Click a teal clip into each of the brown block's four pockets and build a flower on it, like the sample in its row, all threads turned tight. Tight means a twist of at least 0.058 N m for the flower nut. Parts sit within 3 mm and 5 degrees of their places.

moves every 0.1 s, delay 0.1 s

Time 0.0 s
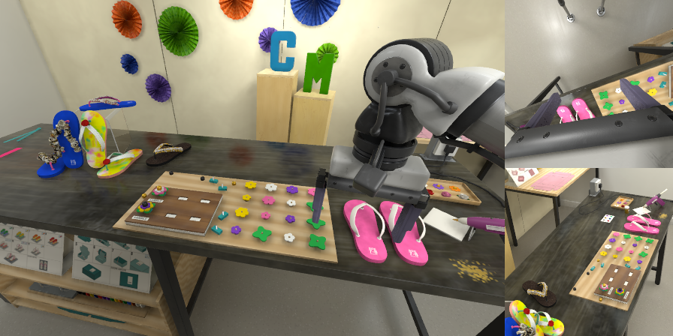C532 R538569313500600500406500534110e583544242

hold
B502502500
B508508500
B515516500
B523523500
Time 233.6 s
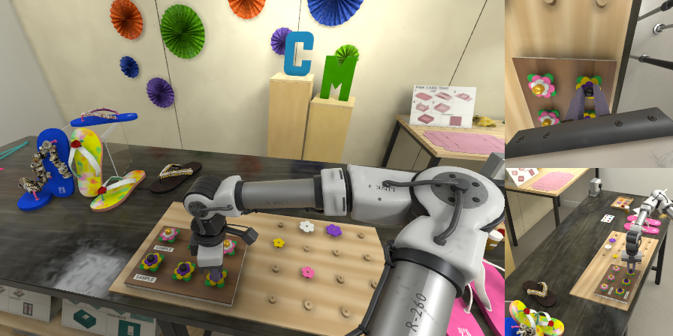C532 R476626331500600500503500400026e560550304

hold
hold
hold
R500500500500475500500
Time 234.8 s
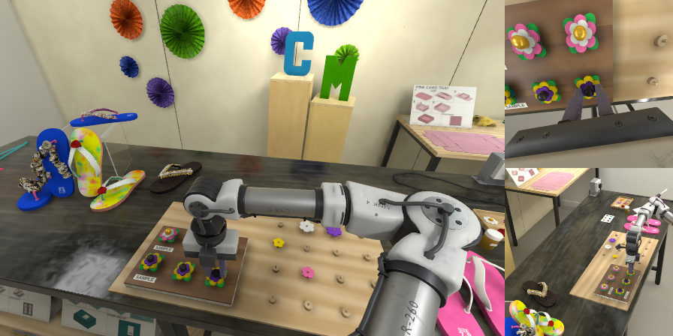C532 R476625331500600500599500514024e563565307

R500500500500437500500
R500500500500438500500e501517503
R500500500500438500500
R500500500499438500500
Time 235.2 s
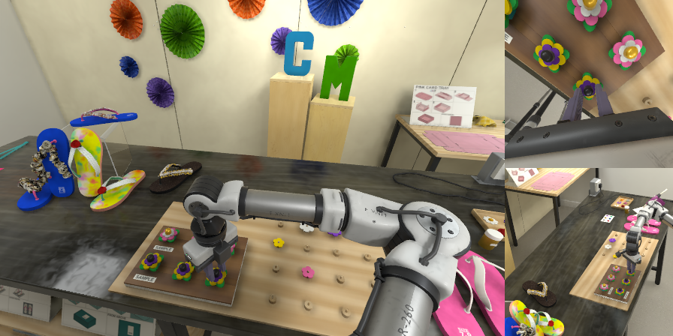C532 R476625331500600500551500586024e563571309

R500500500499438500500
R500500500500438500500
R500500500500438500500
R499500500500438500500e499515503
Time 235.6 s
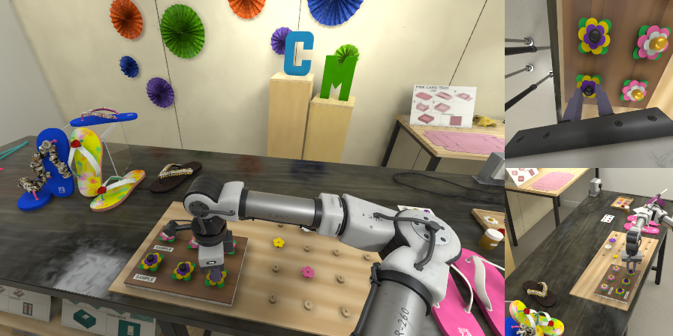C532 R476625331500600500465500594024e563576310

R499500500500438500500
R500500500499437500500
R501500500499438500500e500493499
R500500500500438500500
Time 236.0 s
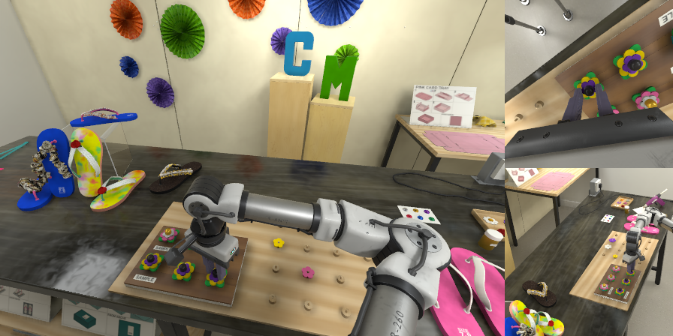C532 R476625331500600500405500531024e562579310

R500500500500438500500
R499500500500438500500
R500500500499438500500
R500500500499438500500
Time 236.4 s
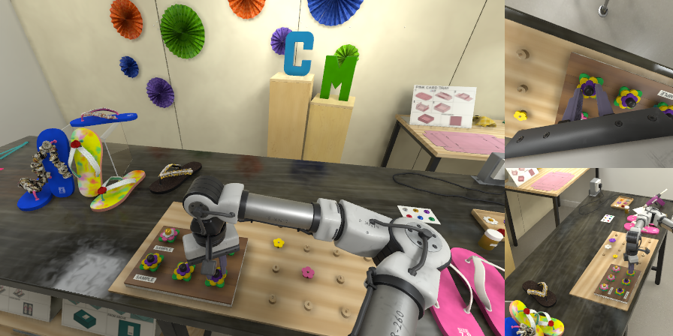C532 R476625331500600500417500445024e562581311

R500500500500442500489
R500500500500462500500
hold
R500500500500498500500
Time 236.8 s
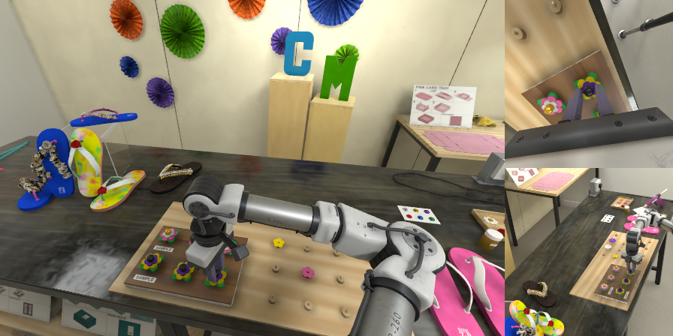C532 R476625331500600500459500409017e562583311

hold
hold
R500500500500500500495
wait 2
R500500500500525500500
R500500500500550500500
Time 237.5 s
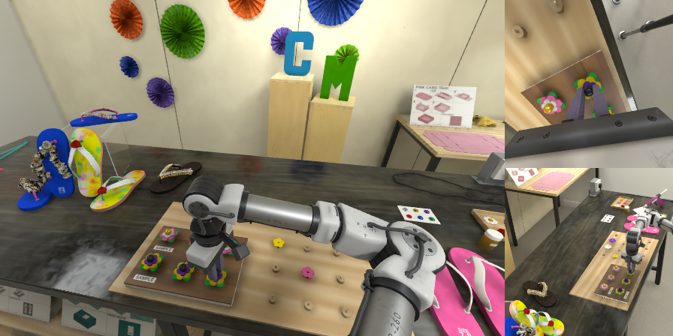C532 R476625331500600500448500415016e562582311

R500500500500561500500
R500500500500562500500
R500500500500562500500
R500500500500562500500e502492498
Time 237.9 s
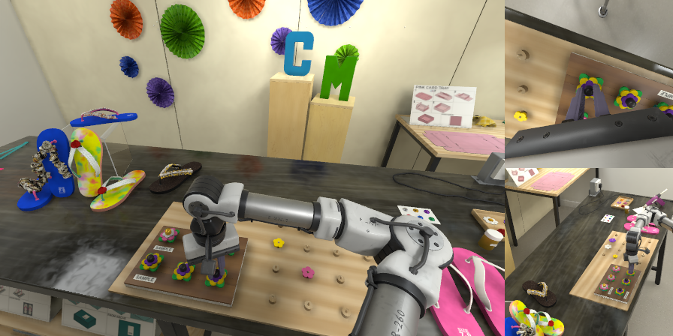C532 R475625331500600500401500487016e562578310

R500500500501562500500
R500500500501562500500
R500500500500562500500
R501500500500562500500
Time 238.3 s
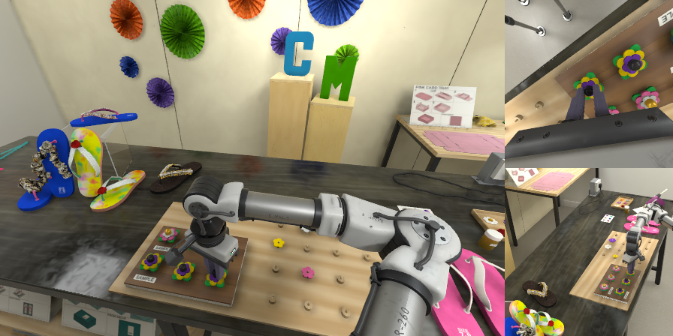C532 R475625331500600500428500569016e563573309

R501500500500562500500
R501500500500562500500
R501500500500562499500
R501500500500562499500e498487498
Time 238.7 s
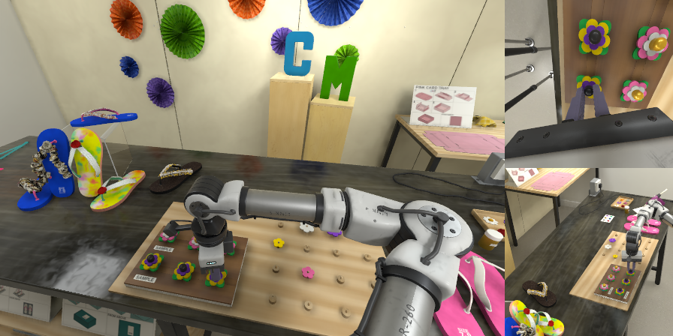C532 R475625331500600500509500600016e563567308

R501500500500562499500
R501500500501562500500
R501500500501562499500
R501500500500563499500
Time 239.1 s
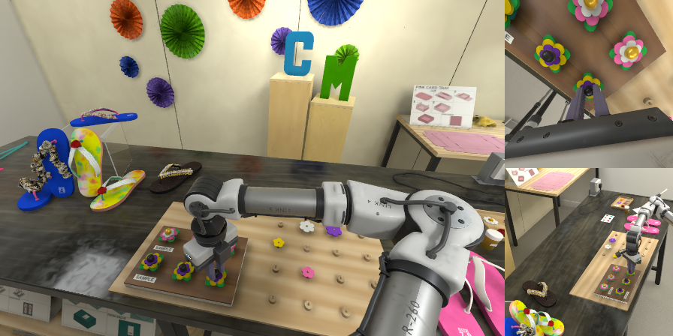C532 R475625331499600500583500556016e562561306

R501500500500563499500
R501500500500562500500e497483495
R501500500500562499500e500499500
R501500500500562499500
